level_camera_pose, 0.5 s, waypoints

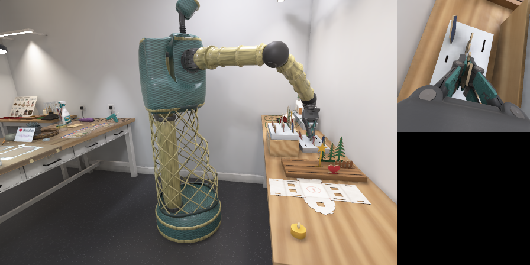R 636 366 1163, -14 83 -53, -97 0 25, 2. Base. Camera 434, -1 27 96, 100 5 0
R659591541486583447403500525002 B500500500

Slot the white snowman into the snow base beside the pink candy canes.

R659594541486584447403500525000
